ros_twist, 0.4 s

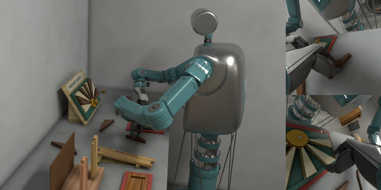R 406 38 832, 17 18 -97, -73 68 0, 22, tips 15 21 124, 15 72 125, 7 44 71. L 349 235 784, 0 0 -100, 29 96 0, 12, tips 15 -28 124, 15 -67 125, 6 -44 74. Base. Camera -125 1620 1529, 29 -90 -34, -94 -33 7

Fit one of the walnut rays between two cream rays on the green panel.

right_twist: {linear: {x: 0.056, y: -0.031, z: 0.006}, angular: {x: -0.11, y: 0.15, z: -0.67}}
right_gripper: {position: 0.021}
right_thumb: {thumb_x: 0.000, thumb_y: 0.000, thumb_z: 0.000}
right_index: {index_x: 0.000, index_y: 0.000, index_z: 0.000}
right_middle: {middle_x: 0.000, middle_y: 0.000, middle_z: 0.003}
left_twist: {linear: {x: 0.000, y: 0.000, z: 0.003}, angular: {x: 0.00, y: 0.00, z: 0.00}}
left_gripper: {position: 0.000}
left_thumb: {thumb_x: 0.000, thumb_y: -0.015, thumb_z: -0.004}
left_index: {index_x: 0.001, index_y: 0.015, index_z: -0.004}
left_middle: {middle_x: 0.000, middle_y: 0.000, middle_z: -0.008}
cmd_vel: {linear: {x: 0.000, y: 0.000}, angular: {z: 0.000}}
